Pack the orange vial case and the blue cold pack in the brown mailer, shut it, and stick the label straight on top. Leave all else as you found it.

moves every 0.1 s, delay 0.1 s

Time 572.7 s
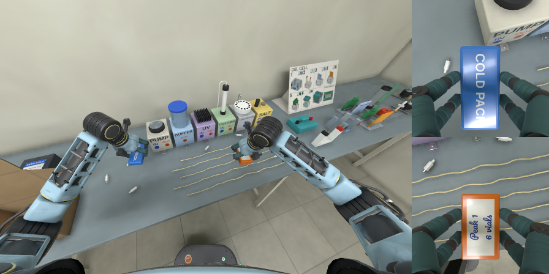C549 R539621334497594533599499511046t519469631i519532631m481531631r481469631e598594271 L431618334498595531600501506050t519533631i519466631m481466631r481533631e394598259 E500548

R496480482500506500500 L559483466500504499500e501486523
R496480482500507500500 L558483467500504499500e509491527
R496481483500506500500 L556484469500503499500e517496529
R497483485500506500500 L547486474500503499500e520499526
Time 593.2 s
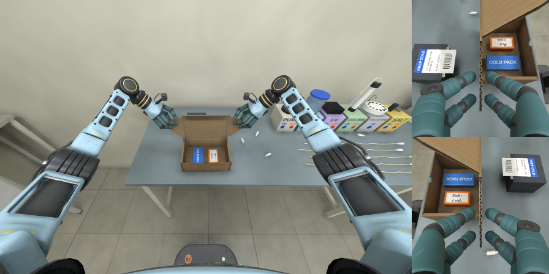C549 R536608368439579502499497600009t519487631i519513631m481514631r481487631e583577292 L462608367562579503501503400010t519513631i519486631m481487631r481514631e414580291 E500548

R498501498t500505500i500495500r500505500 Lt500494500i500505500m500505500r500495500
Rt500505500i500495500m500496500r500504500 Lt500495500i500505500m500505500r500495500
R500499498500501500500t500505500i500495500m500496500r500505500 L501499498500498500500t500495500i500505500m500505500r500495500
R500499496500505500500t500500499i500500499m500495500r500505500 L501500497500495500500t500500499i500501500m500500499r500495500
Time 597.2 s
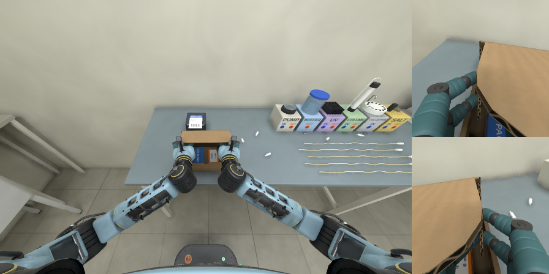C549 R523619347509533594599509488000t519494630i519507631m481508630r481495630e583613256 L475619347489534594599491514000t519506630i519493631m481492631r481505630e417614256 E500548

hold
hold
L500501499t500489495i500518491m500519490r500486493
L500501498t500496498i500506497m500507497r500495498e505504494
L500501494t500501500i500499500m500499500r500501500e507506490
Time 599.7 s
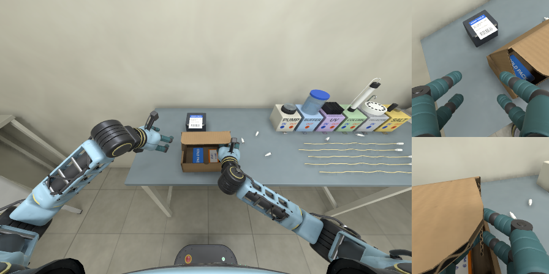C549 R523619347509533594599508488000t519494630i519507631m481508630r481495630e583613256 L456598340518575564582524448049t519533631i519467631m481467631r481533631e392591266 E500548

L517476509496518516500
L528482507496517517500
L536486506496517517500
L540489505496518517500
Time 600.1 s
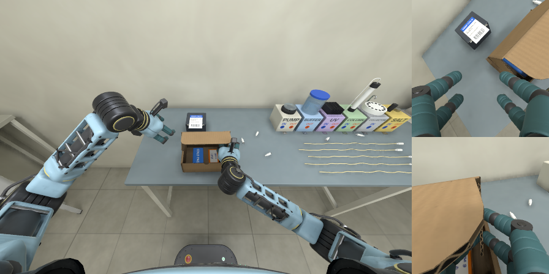C549 R523619347509533594599508488000t519494630i519507631m481508630r481495630e583613256 L462590343516581556563535431049t519533631i519467631m481467631r481533631e400586280 E500548

L542491504496518516500e535480537
L543491503496518516500e532472535
L543492503497518516500e528464532
L543494503497518516500e530458530
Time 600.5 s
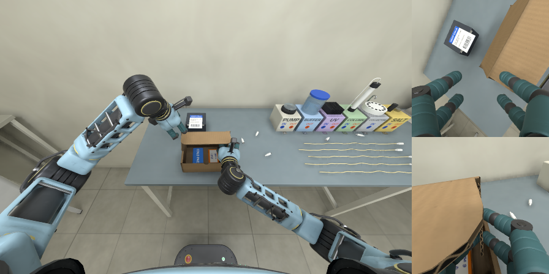C549 R523619347509533594599508488000t519494630i519507631m481508630r481495630e583613256 L477587345509587549537543417049t519533631i519467631m481467631r481533631e411578292 E500548

L543497502496518516500e532459526
L542503501496517515500e536468521
Rt500511495i500482490m500482490r500514492 L540510500496515514500
Rt500504498i500494497m500494497r500505497 L531518498498512510500
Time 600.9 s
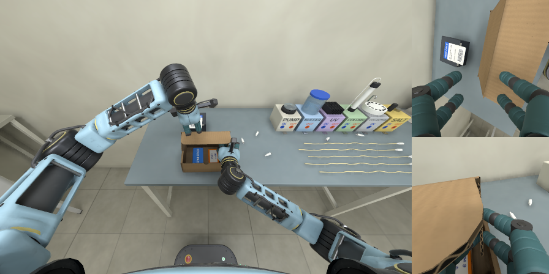C549 R523619347509533594599508488000t519494631i519507631m481508630r481494630e583613256 L490587345503590544514543411049t519533631i519467631m481467631r481533631e423566300 E500548

R499501498t500499500i500501500m500501500r500499500e496503495 L521524497499508507500
R499501495t500497500i500503500m500503500r500497500e495505490 L511525496
R499501490t500495500i500505500m500504500r500495500e495507485 L504524496500502501500
R500500479t500490500i500510500m500509500r500490501e495510474 L500517496
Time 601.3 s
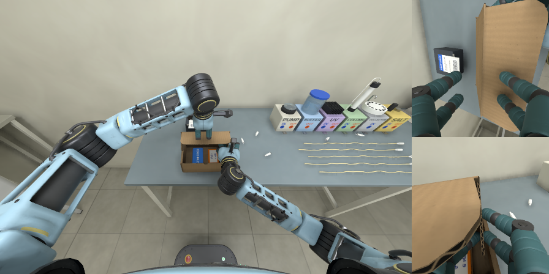C549 R523620346509533594599508488004t519490631i519510631m481512631r481491630e581614253 L497596344499591542502542409049t519533631i519467631m481467631r481533631e427568300 E500548

R503499468500500500500t500492500m500509500e496511463 L499511496
R512498464497499501500i500505500m500508499e502508455
R525497468493497502500t500494500i500505500m500508499r500493500e512502455 L499504499
R541497482488495503500t500484500i500513500m500511500r500486500e530490468 Lr500501501
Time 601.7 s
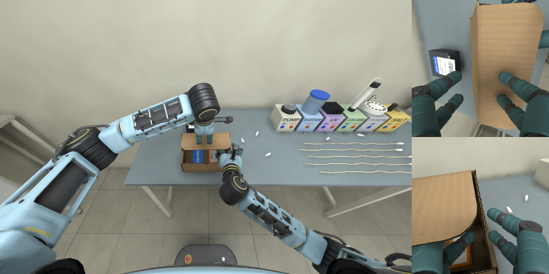C549 R525619337508535593599509489019t519482631i519518631m481521631r481483631e582617240 L497598344499591542502542409048t519532631i519467631m481467631r481532631e427569300 E500548

R550497496484493504500t500483500i500512500m500508501e544479487
R548497514481491504500t499486499 Lt500502501r500502501
R538497530479490504500t500498500 Lt500501501
R524496547478490505500t500504500 L500501499
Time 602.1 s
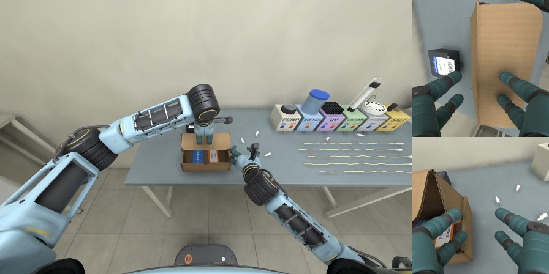C549 R540619336498552585599512496049t518464631i519529631m481530631r481471631e596609240 L497599344499591542502542409050t519533631i519467631m481467631r481533631e426570300 E500548

R513496559478490505500 L499503498
R506496566478490506500t500503500e487484572 L499506496t500500499
R502497568478490506500e479479574 L499509494t500500499
R498499566478490506500 L499511493r500501500
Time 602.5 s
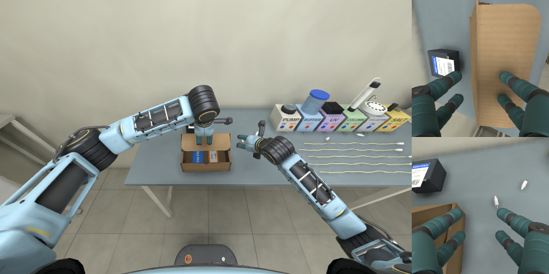C549 R546619356486571568598517503044t519469631i519530631m481530632r481470631e594604261 L497600343499591542502542409049t519533631i519467631m481467631r481533631e426570299 E500548

R493501562479490505500 L499512492
R479509550481491505500 L499513492501500500500
R465517538484492504500 L499513492r500502500
R452525526486493503500 L499513492502500500500
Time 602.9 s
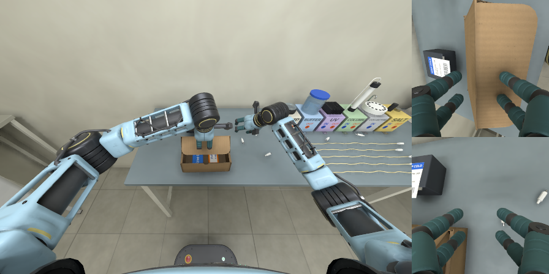C549 R543621375474584547596525509044t519469631i519530631m481530632r481470631e581595282 L497604341499590543502543410049t519533631i519467631m481467631r481533631e426572298 E500548

R444530517488494502500 L499512492502500499500
R440531510490495501500 L499510493502500499500
R439529504492496501500 L499508495
R441525498495498500500 L499505496501500500500
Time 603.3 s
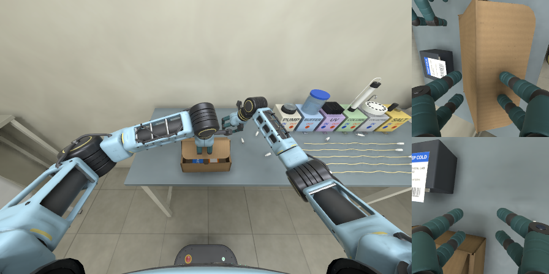C549 R525631382468589533595530511044t519469631i519530631m481530632r481470631e564588292 L497607339499590545502545410049t519533631i519467631m481467631r481533631e425575297 E500548

R444520493497499500500 L499503498501500500500
R452515491
R462510491
R477506493
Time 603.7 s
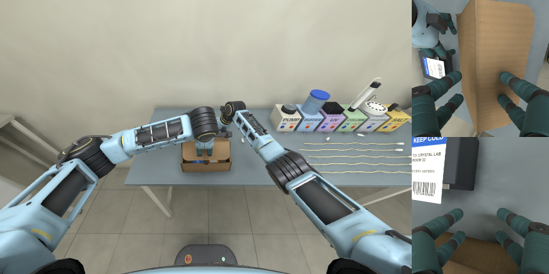C549 R507637381467590528594531512044t519469631i519530631m481530632r481470631e552586293 L497608338499589545502545411049t519533631i519467631m481467631r481533631e425575297 E500548

hold
hold
hold
hold
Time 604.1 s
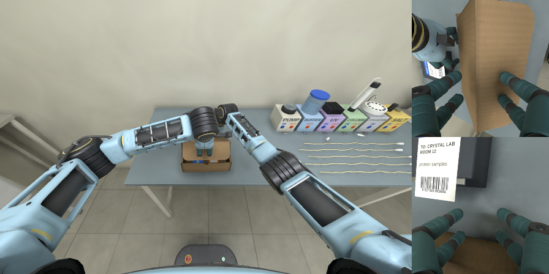C549 R503639380467590529594531512044t519469631i519530631m481530632r481470631e551586293 L497608338499589545502545411049t519533631i519467631m481467631r481534631e425575297 E500548

R500500496 L501503498
R501500493 L501506497t500500501
R501501491 L501510498r500500501
R502501491 L501513500499500500500
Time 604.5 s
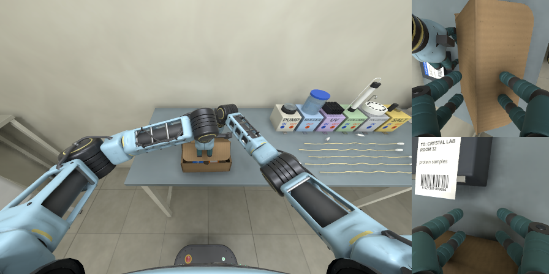C549 R503639378467590529594531512044t519469631i519530631m481530632r481470631e552588292 L497610338499589545502545411050t518533631i519467631m481467631r481534631e425576297 E500548

L501515503498500500500r500499500
R501500496 L500516505496500500500
Rm500500499 L500516506495500500500
L500515507494500499500t500499500
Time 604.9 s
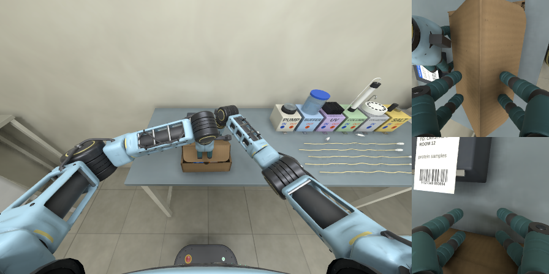C549 R503639377467590529594531512044t519469631i519530631m481530631r481470631e553590291 L497616339499592540501540408050t518534632i519467631m481467631r481534631e425577296 E500548

L500514506494500499500r500498500
L500513505496500500500
L500514503
L500514501502500500500t500498499
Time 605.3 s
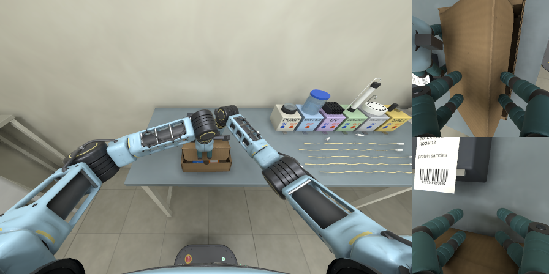C549 R503639377467590528594531512044t519469631i519530631m481529631r481470631e553590291 L497620340499594535501535407050t518534631i519467631m481467631r481534631e426579296 E500548

L500514498506500500500e496505497
L500514496509500500500r500497499e494504497
L500513494511500500500
L500511494509500500500t500505501i500493500m500493501r500504500
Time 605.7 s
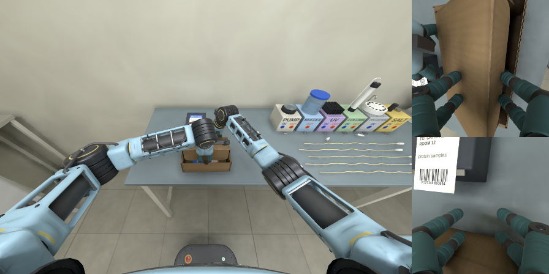C549 R503639377467590528594531512044t519469631i519530631m481530631r481470631e553590291 L497624339500590544501544410051t518533631i519466631m481466631r481534631e425580295 E500548

R503499499m500501501 L500507493503500500500t501509500i500489499m500489500r500508500
R506497500 L500504494497500500500t501510500i500489499m500489500r500509500
R516492504 L500501494492500500500t500507500i500492500m500492500r500507500
R526486507t500505500i500495500m500495500r500505500 L500500494489500500500i500498500m500497500
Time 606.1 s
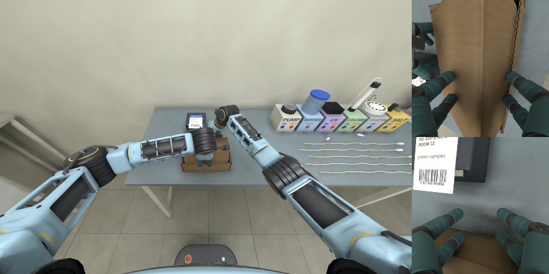C549 R505638377467590528594531512044t519469631i519530631m481530632r481470631e554590291 L497626338500590543501543410072t519544631i519456631m481455631r481543631e424581294 E500548

R535481506501497499500e521493505 L501501493489500500500t500499500i500502500m500501500r500501500
R538479503502494498500t500505500i500495500m500494500r500505500 L501503493490500500500t500498500i500504500m500503500r500499500
R538479496502490496500t500505500i500494500m500494500r500505500 L501508493492500500500i500505501m500505500r500498500
R535479489502488495500t500505500i500494500m500494500r500505500 L500511493t500499500i500506501m500506500
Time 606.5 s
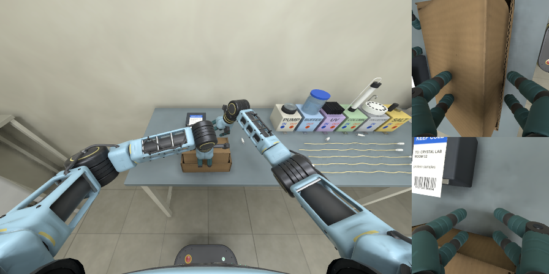C549 R517632379467590528594529518033t519476631i519525631m481524631r481475631e562589291 L497627336500595532501532405072t519543631i519454631m481453631r481543631e425581294 E500548

R532479485503486494500t500505500i500494500m500494500r500505500 L500516494497500500500i500507501m500507500
R531480483503485493500t500505500i500494500m500494500r500505500 L500518495m500507500
R529481482503484493500t500505500i500494500m500494500r500505500 L500517496499500500500i500506500m500506500
R525483481502483493500t500505500i500494500m500494500r500505500 L500515497i500506500
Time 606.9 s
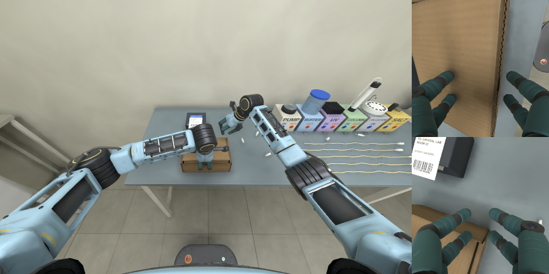C549 R528625374470592526592521534019t519482631i519517631m481517631r481481631e572590289 L497632334500595530502530405069t519543631i519457631m481458631r481542631e425584294 E500548

R517484478502483493500t500505500i500494500m500494500r500505500 L499510498m500504500
R509487475502483493500t500505500i500494500m500494500r500505500 L499506498
R501490472502483493500t500505500r500505500 L499501498
R496491471502483493500t500502500i500499500m500498500r500503500 L499497498m500502501
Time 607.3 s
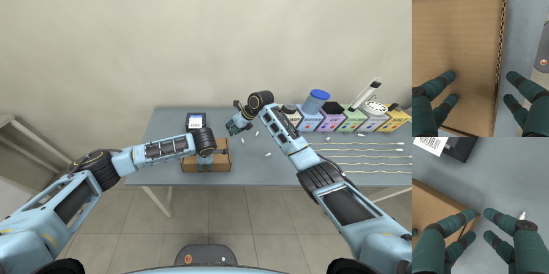C549 R532621366472593523585512552006t519488631i519511631m481511631r481487631e578591286 L497634334500595530502530405068t519543631i519458631m481459631r481542631e425585293 E500548

R493491471503483493500t500505498i500490496m500490496r500509497 L499488497
R492492470503483494500t500501500i500499500m500499500r500502500 L499479497t500494500i500508500m500508500r500494500
R493493471502484494500t500504498i500493497m500493497r500507497e511500495 L497472503502500500500t500488500i500512500m500512500r500488500
R494493474502485494500t500508497i500488495m500489495r500512495 L495470512504500500500t500488500i500512500m500512500r500488500
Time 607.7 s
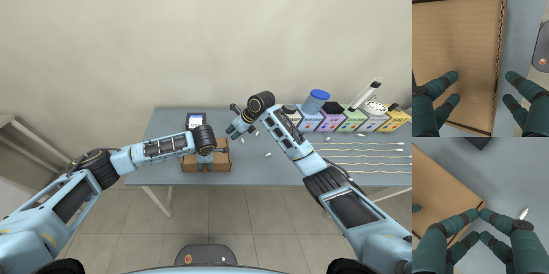C549 R530618357475594522574504568000t519491630i519507630m481506630r481492630e582592284 L497629334500595530502530405055t519537631i519466631m481466631r481538631e425583294 E500548

R495495480501489495500t500499501i500503501m500503501r500499501 L491475530507500500500t500488500i500512500m500512500r500488500e496482507
R496496487501493497500 L486481546510501500500t500488500i500506500m500507500r500488500e496483506
R497498493500496499500 L483487558512501500500t500495500i500506500m500506500r500490500
L481490563513501500500t500495500i500505500m500505500r500495500
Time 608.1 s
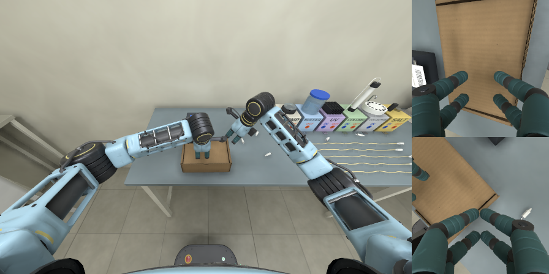C549 R529617352477595521566499575001t519491631i519508631m481508631r481491631e584592283 L493622347500592539501539408030t519523631i519476631m481476631r481524631e423578296 E500548

L481493564514501500500t500497499i500504499m500504499r500497499
L481496563515501500500t500490497i500514495m500514495r500487496
L483500560516501500500t500496499i500507498m500507498r500494499
L485504555516501500500t500493498i500513496m500513496r500487496e507498503
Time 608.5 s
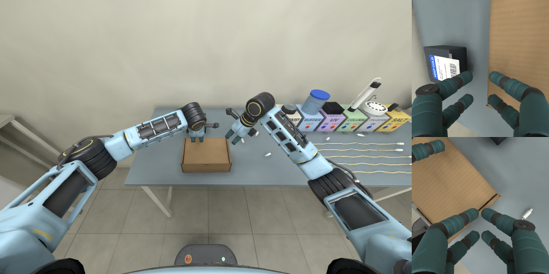C549 R529617352477595520566500575002t519490631i519509631m481509631r481491631e584592283 L488620369500585552500552415013t519516629i519487629m481486629r481515629e424576297 E500548

L488506546514501500500t500504502i500493502m500493502r500505502
L490506536511501500500m500492503
L493503522507501500500i500491503
hold
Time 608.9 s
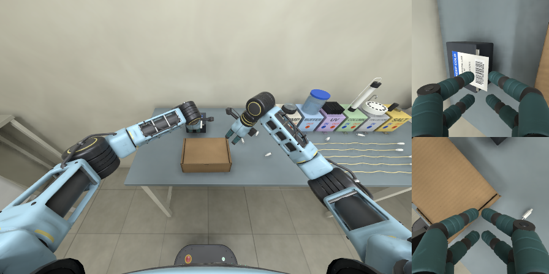C549 R529616352477595520566500575002t519490631i519509631m481509631r481491631e584592283 L484622383501578563500563422021t519520631i519482630m481482631r481518631e427575297 E500548

L499500501502500500500
Lm500499500
hold
hold
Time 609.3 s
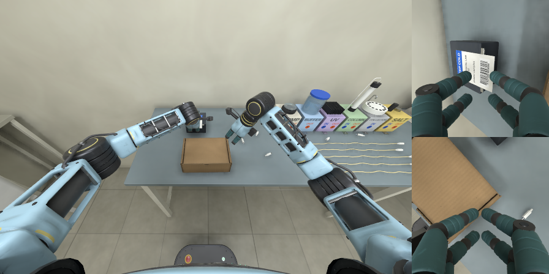C549 R529616352477595520566500575002t519490631i519509631m481509631r481491631e584592283 L484622384501577564499564423023t519520631i519480631m481480631r481519631e427576297 E500548

L500507500501500500500
L499515502502500500500
L499523503504500500500
L499526504506500500500
L499525505510500500500
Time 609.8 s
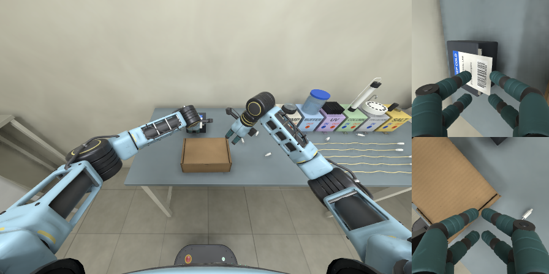C549 R529616352477595520566500575002t519490631i519509631m481509631r481491631e584592283 L484627385501575566500566425023t519520631i519480631m481480631r481519631e428579296 E500548

L499520506514500500500
L499513507517500500500
L500506507518500500500
L500503505515500500500
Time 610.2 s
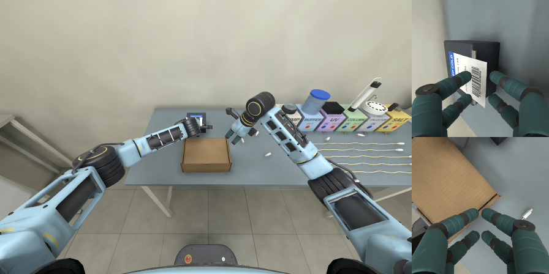C549 R529616352477595520566500575002t519490631i519509631m481509631r481491631e584592283 L484634388500564577500577436023t519520631i519480631m481480631r481519631e428584294 E500548

L500501503510501500500
hold
hold
L500499499501500500500
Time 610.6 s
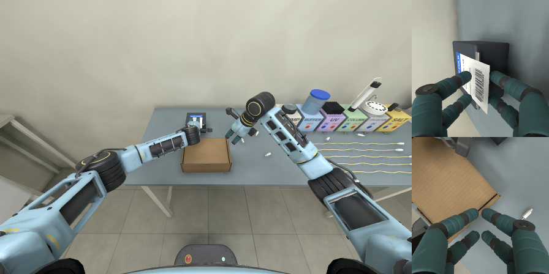C549 R529616352477595520566500575002t519490631i519509631m481509631r481491631e584592283 L484634390501555584499584445023t519520631i519480631m481480631r481520631e428585293 E500548

Lt500495500i500505500m500505500r500495500
hold
Lt500495500i500505500m500505500
Lt500495500i500505500m500505500r500495500
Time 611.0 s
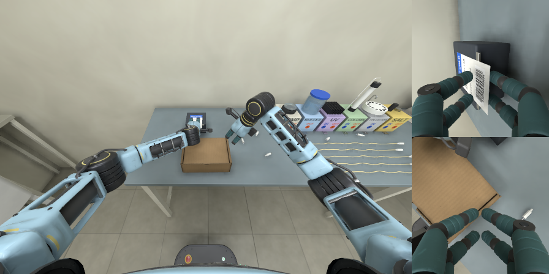C549 R529616352477595520566500575002t519490631i519509631m481509631r481491631e584592283 L484634390501555584499584446015t519516631i519484631m481484631r481516631e429586293 E500548

Lt500495500i500505500m500505500r500495500
Lt500495500i500505500m500505500r500495500
Lt500495500i500505500m500505500r500495500
Lt500495500i500505500m500505500r500495500
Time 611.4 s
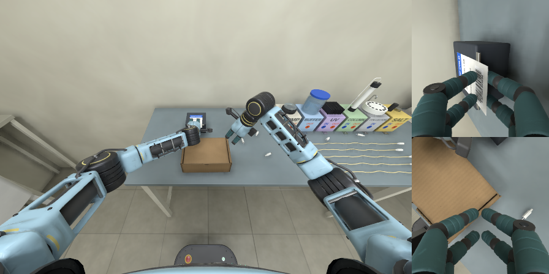C549 R529616352477595520566500575002t519490631i519509631m481509631r481491631e584592283 L484634390501555584499584446004t519510631i519489631m481489631r481511631e429586293 E500548

Lt500495500i500505500m500505500r500495500
Lt500499499i500501499m500501499r500499499
Lt500489494i500517491m500517491r500485492
Lt500479487i500531479m500531479r500471480
